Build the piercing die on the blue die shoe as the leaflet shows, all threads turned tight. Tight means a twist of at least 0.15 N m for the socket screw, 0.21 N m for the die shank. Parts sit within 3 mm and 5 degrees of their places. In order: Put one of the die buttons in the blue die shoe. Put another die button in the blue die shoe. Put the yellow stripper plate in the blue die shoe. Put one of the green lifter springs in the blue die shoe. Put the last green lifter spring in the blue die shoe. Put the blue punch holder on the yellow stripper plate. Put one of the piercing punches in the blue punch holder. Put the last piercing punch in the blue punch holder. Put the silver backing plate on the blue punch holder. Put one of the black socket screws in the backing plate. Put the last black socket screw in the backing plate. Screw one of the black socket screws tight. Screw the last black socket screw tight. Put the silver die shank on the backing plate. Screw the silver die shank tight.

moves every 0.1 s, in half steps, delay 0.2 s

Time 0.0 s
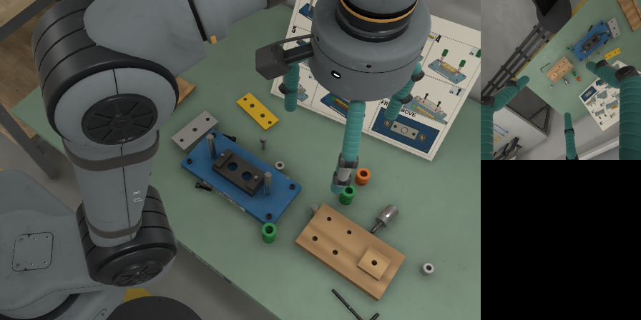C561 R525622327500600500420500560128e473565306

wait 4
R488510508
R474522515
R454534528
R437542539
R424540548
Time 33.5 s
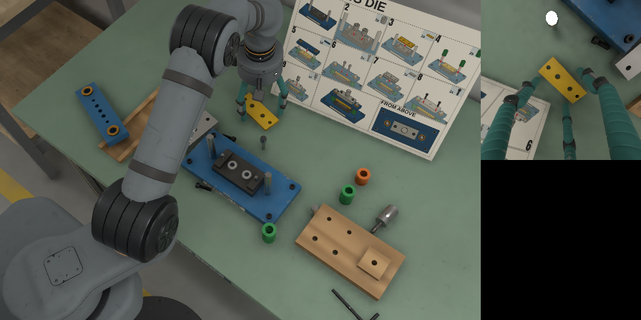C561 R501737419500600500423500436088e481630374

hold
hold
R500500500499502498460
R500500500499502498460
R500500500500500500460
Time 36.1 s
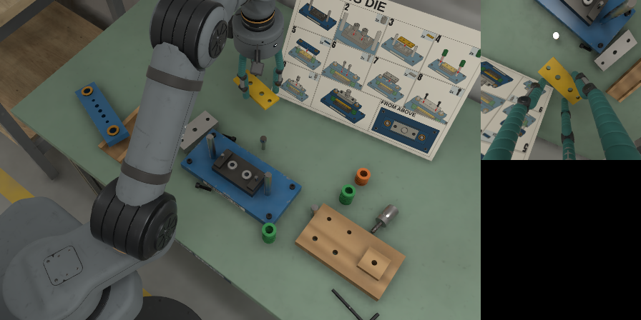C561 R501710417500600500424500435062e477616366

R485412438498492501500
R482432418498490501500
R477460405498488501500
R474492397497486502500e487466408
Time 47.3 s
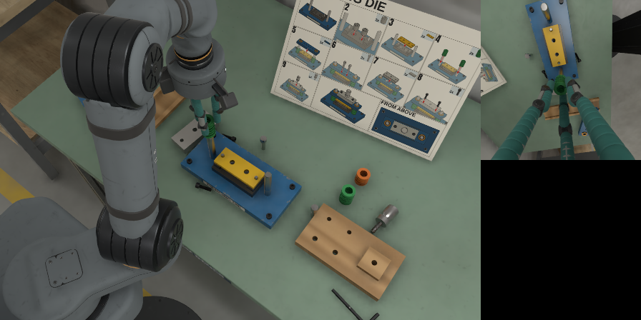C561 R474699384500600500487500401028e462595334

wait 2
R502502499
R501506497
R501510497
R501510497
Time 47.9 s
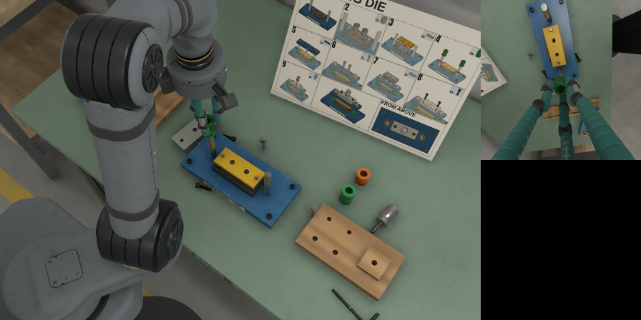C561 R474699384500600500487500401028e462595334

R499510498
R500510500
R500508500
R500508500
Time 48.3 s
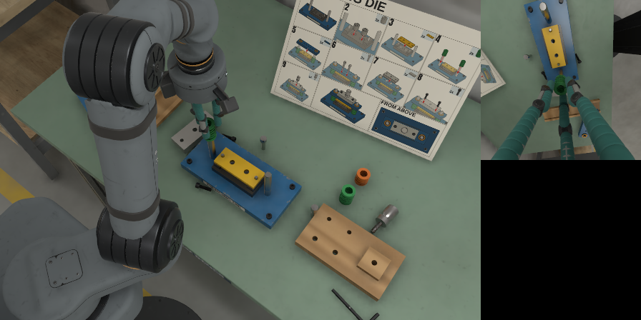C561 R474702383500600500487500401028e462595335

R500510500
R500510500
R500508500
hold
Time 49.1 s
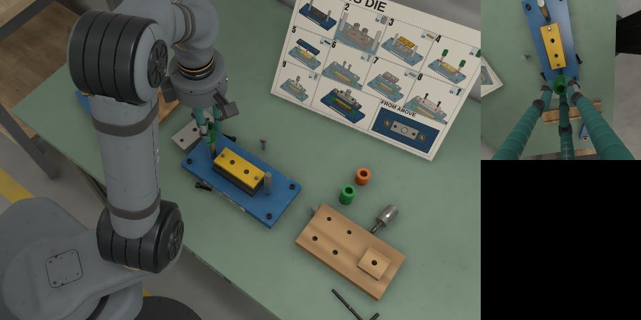C561 R474705383500600500486500401028e463596337

R500540500
R500542500
R500544500
R500544500
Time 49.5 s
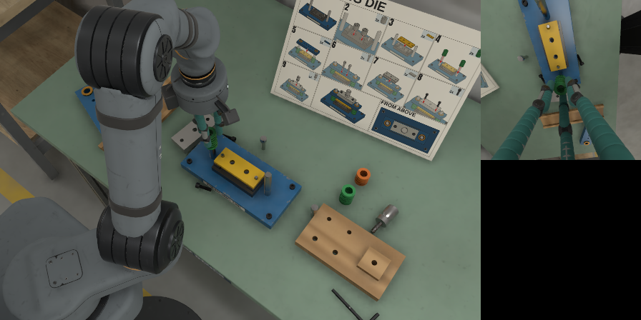C561 R474712383499600500486499401028e464598340

R499542498
R500538500
R500528500
R500518500
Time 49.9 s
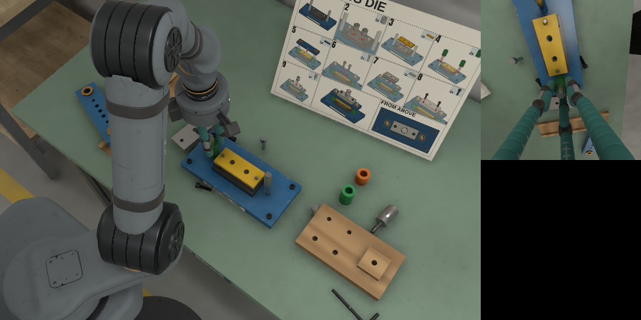C561 R474721383500600500486500401028e466601346

hold
R500502500
hold
hold
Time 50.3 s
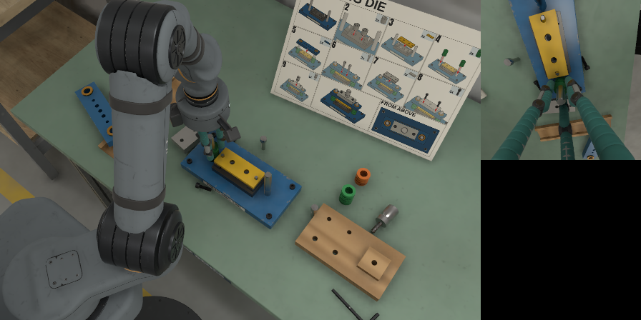C561 R474724383500600500486500401028e466603349

R500500500
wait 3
R500500500500500500510
R500500500500500500507
hold
hold
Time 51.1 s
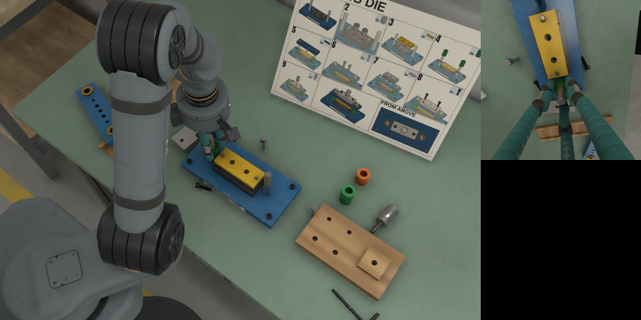C561 R474724383500600500486500401032e466603349

R500494500
R500478500
R502456499
R502432499
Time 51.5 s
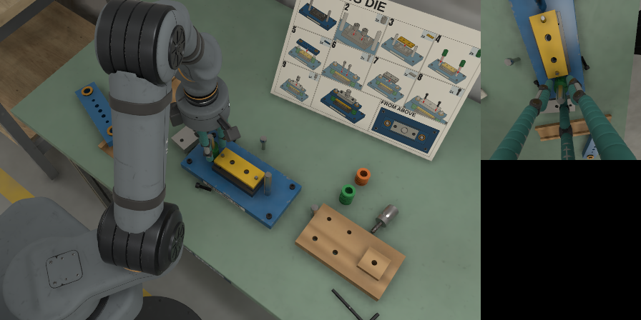C561 R474723383500600500486500401035e466603348

R508416497497502499500
R523406492497506499500
R545408484500514500500
R569422473500522500500
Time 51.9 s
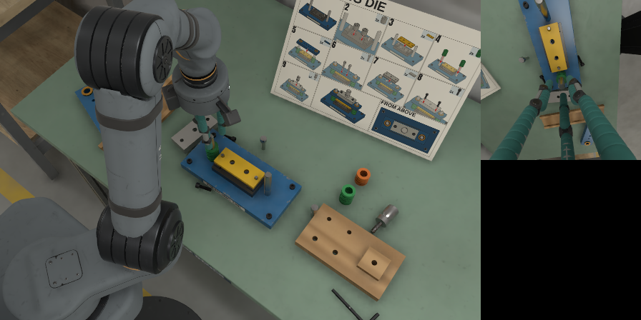C561 R475707382500600500485500401035e464597340

R589440464498526501500
R603460463498530501500
R609476461497534499500
R610488460499534498500
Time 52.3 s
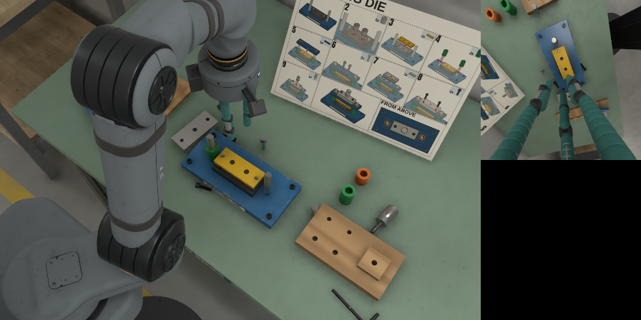C561 R491691377500600500469500405035e466594329

R610498460499534498500
R611506457499534498500
R610514460499532498500
R609524461501532497500
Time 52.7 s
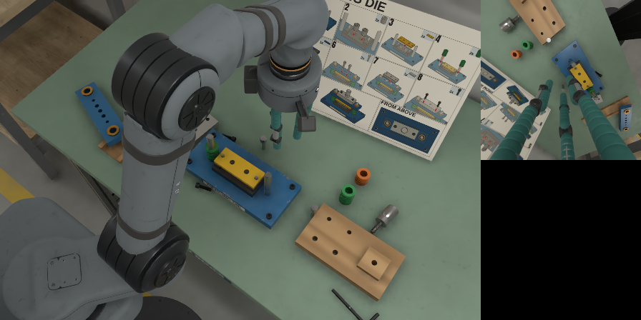C561 R515689368499600500446499416035e477597327

R601540464501530497500
R589562467501526497500
R570580475501522497500
R549590484501516497500
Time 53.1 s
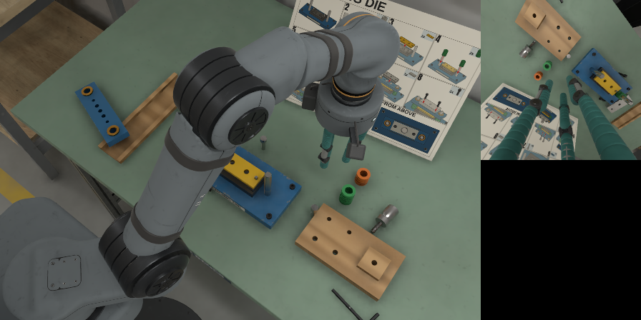C561 R538696360499600499428499431035e491603327

R532584491501508497500
R518564495501504497500
R509540499
R501516502502502499500
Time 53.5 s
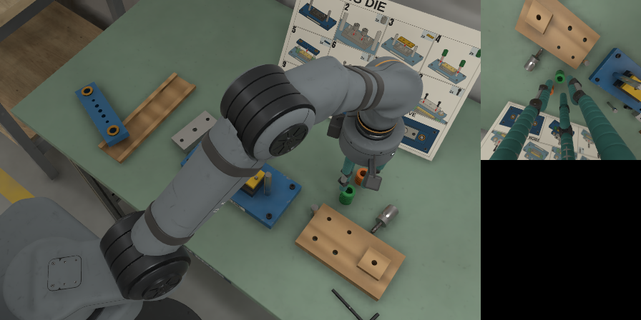C561 R548714356499600499421499439035e503613329

hold
R500500500
hold
hold
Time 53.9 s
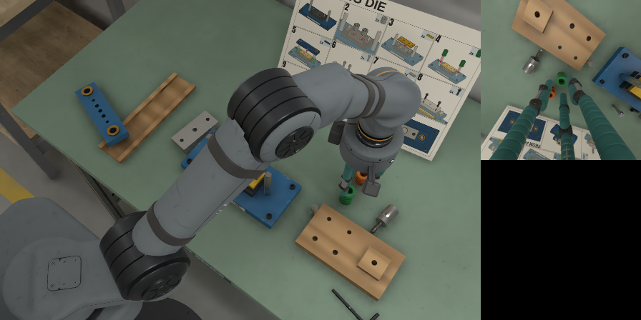C561 R548718356499600500420499440035e505615329

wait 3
R498516504500500500515
R497534509
R497544509
R498544504
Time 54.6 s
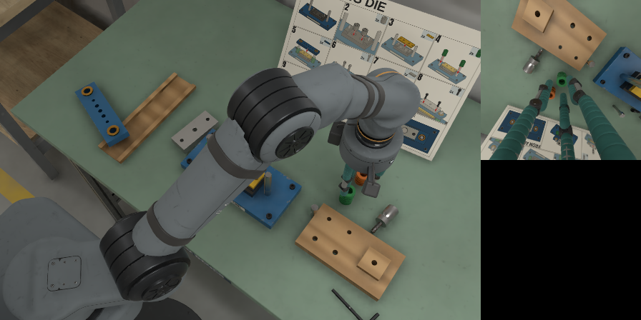C561 R548719357500600500420500440037e506616330

R500536500501500497500
R500524500
R500512500
hold
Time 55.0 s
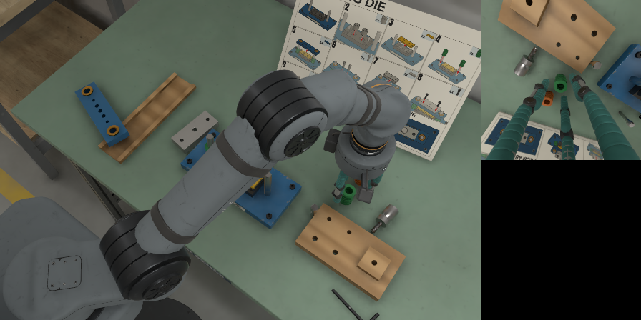C561 R548728358500600500420500440050e508620332

hold
hold
R500500500500500500460
R500500500500500500460
R500500500500500500460
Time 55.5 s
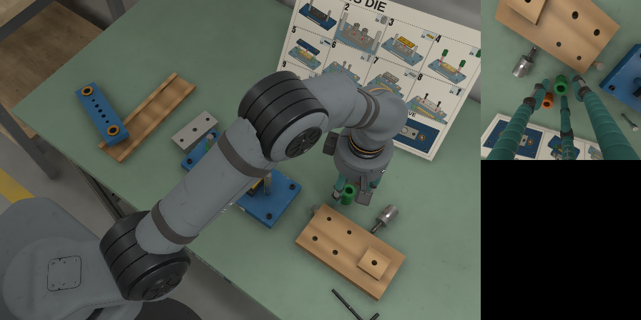C561 R548730358501600500420500440050e508620332

R500500500500500500460
R500500500500500500463
hold
hold
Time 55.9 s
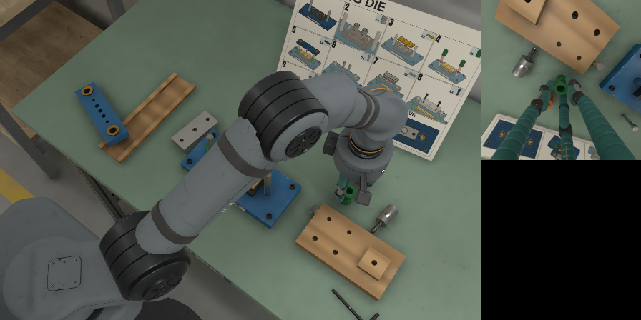C561 R548730358501600500420500440028e508620332

hold
hold
hold
hold
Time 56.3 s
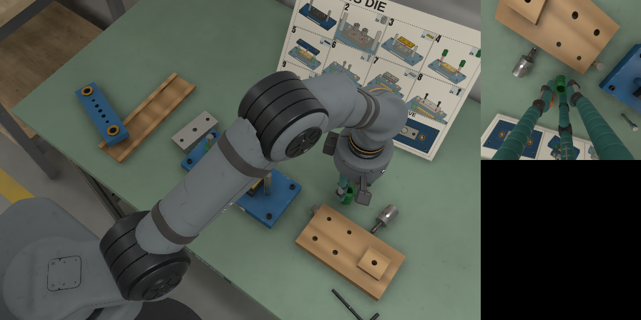C561 R548730358501600500420500440027e508620332

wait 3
R500490500
R500472500
R496448501
R490424499
R480408499498502501500
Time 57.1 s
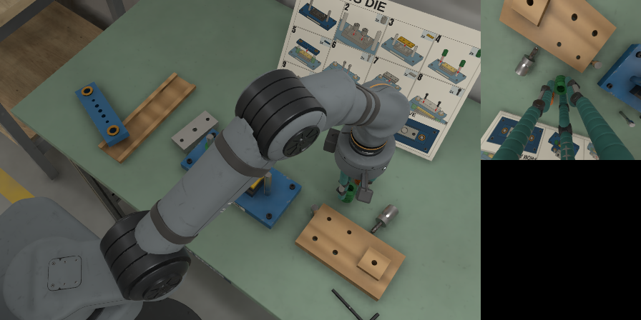C561 R548726358501600500420501440027e507619332

R468400499499506503500
R449408503499510503500
R423430503498514501500
R401456503498516501500
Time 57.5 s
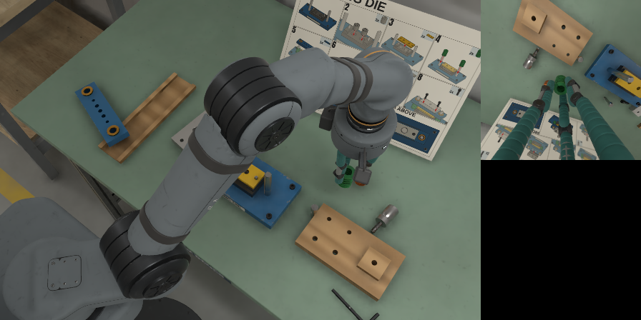C561 R543705358501600501418501442027e499609328

R388480505499518503500
R391498506498518504500e437472482
R397506504498518504500
R417510502499514503500
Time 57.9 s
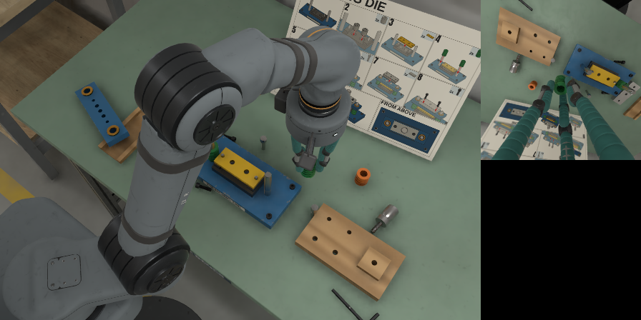C561 R521697359501600500412501453027e483598324

R442510503499510503500
R465508502499506503500
hold
hold
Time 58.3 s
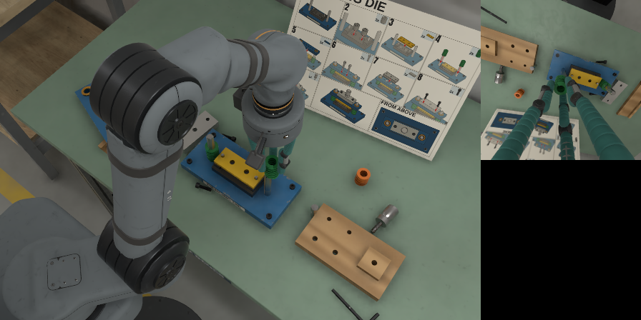C561 R505699359501600500408500461027e473594321

hold
hold
hold
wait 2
R498502501
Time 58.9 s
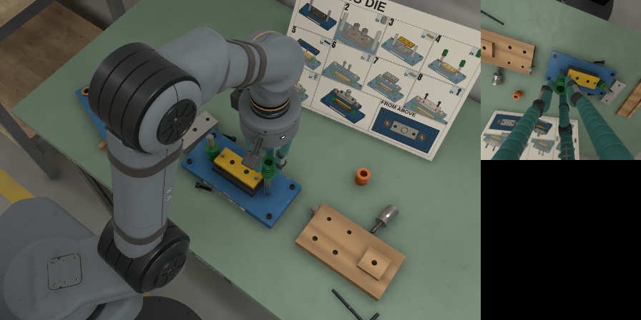C561 R505699359500600500408500462027e472594321

R499504503
R501508504
R499508503
R498508501
R500508500
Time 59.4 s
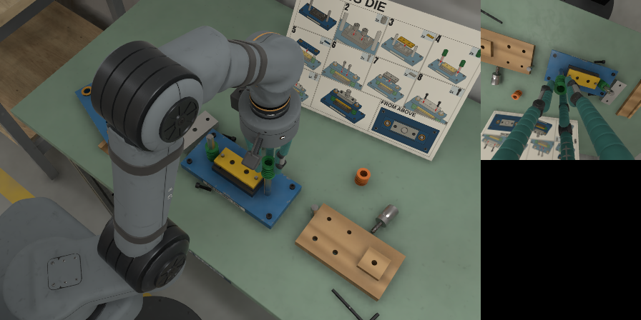C561 R505701360500600500408500462027e473595322

R500510500
R500510500
R500508500
R500508500
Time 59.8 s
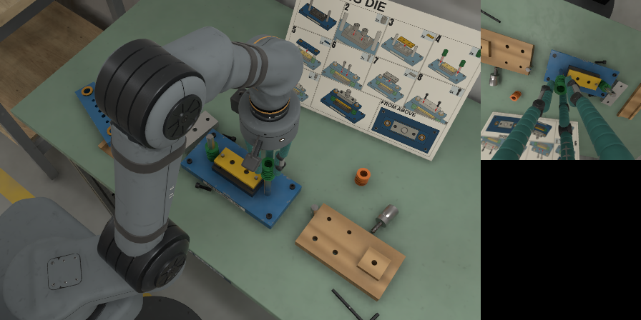C561 R505703360500600499408500462027e473595323

R500506500
R500502500
hold
hold
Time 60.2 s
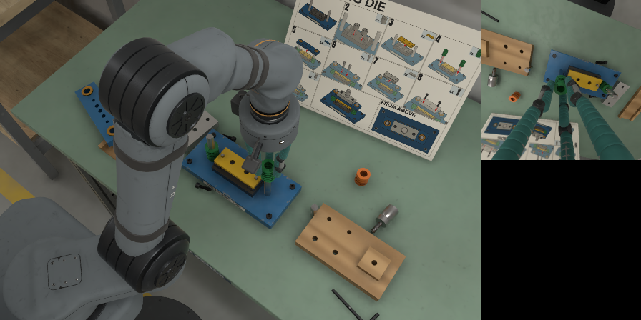C561 R505704360500600500408500462027e474595324

R500514500
R500528500
R500538500
R500542500
R500544500
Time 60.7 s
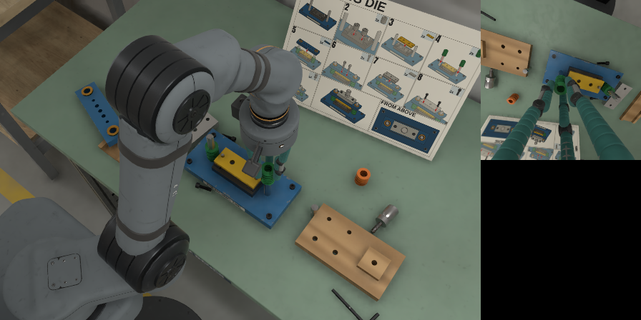C561 R505709360500600499408500462027e475596325

R499544498
R500542500
R500538500
R500528500
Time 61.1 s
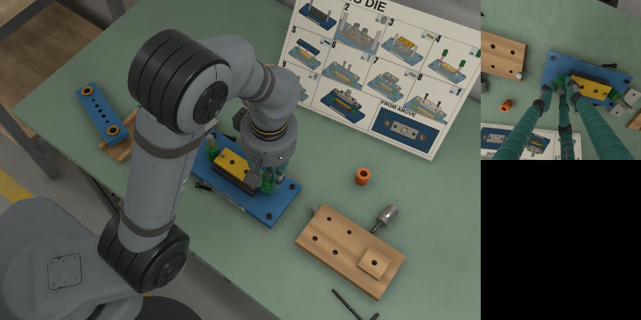C561 R504719360500600499408500462027e480599330

R499518498
R499508498
R500502500
hold
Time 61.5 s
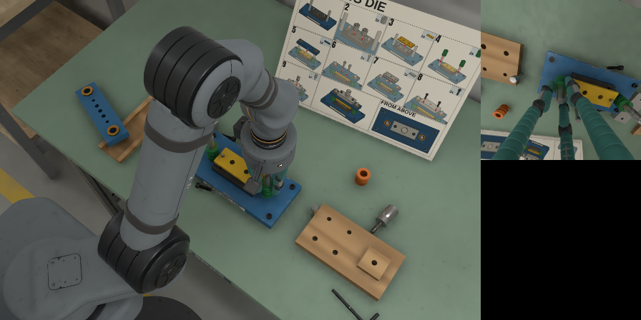C561 R504724359500600499407500462027e483602334

hold
R500500500500500500510
R500500500500500500507
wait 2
R500492500
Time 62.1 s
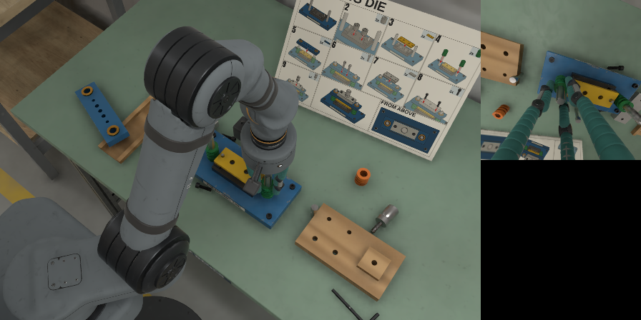C561 R504724359500600500407500462032e483602334

R500476500
R500462500
R500452500
R500452500
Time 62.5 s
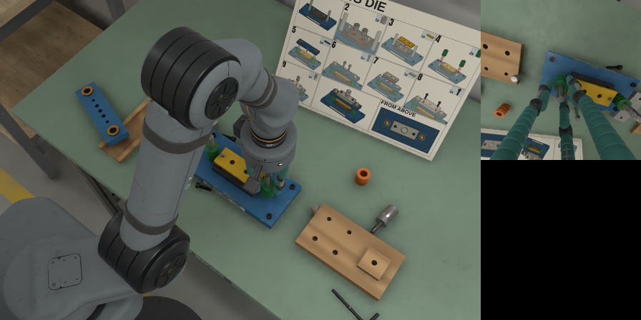C561 R504722360500600500408500462035e482601332

R500460500
R500474500
hold
hold
